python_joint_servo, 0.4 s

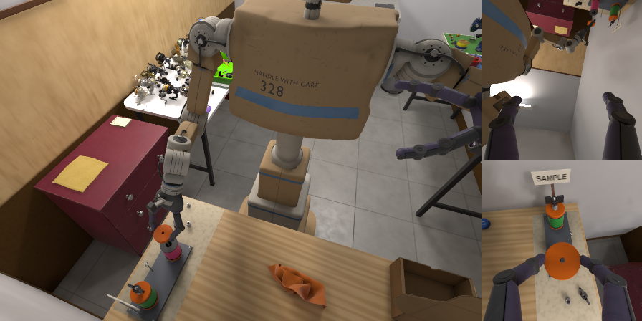R joints 10 13 -13 106 -13 -82 128, 469 -280 179, 54 -9 -84, -18 -98 0, 50, tips 0 -33 146, 0 34 146. L joints 52 69 -9 118 -57 53 9, 303 209 622, 1 -98 -21, 98 6 -21, 126, tips 0 75 146, 0 -74 147. Torso joints 652. Base. Camera 699 65 886, -62 -23 -75, -33 94 -2
right.servo_j([0.166, 0.236, -0.224, 1.852, -0.220, -1.425, 2.237])
right.gripper.move(0.050)
right.move_thumb(0.000, -0.033, 0.146)
right.move_index(0.000, 0.034, 0.146)
left.servo_j([0.916, 1.203, -0.152, 2.060, -0.987, 0.928, 0.156])
left.gripper.move(0.126)
left.move_thumb(0.000, 0.075, 0.146)
left.move_index(0.000, -0.074, 0.147)
torso.move(0.652)
base.move(0.000, 0.000, 0.000)

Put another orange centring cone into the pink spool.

right.servo_j([0.159, 0.251, -0.240, 1.826, -0.206, -1.388, 2.243])
right.gripper.move(0.036)
right.move_thumb(0.000, -0.005, 0.136)
right.move_index(0.000, -0.007, 0.130)
